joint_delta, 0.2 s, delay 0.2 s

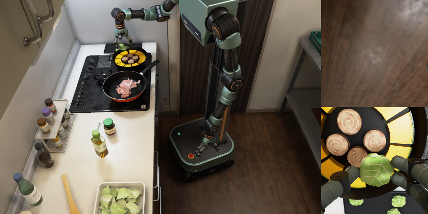R joints 6 42 107 44 -109 30, 429 -409 1006, 0 0 -100, 95 -31 0, 39, tips 0 -28 145, 12 28 146, -12 29 147. L joints -17 6 43 0 -20 0, 140 316 555, 10 9 -99, -99 4 -9, 126, tips 0 75 145, 12 -74 147, -12 -74 147. Torso joints 847. Base. Camera 735 1207 2063, -22 -66 -72, -93 36 -5

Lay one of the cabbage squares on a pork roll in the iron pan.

R492491499487509528485t500503500i500497499m500498499 B500500500
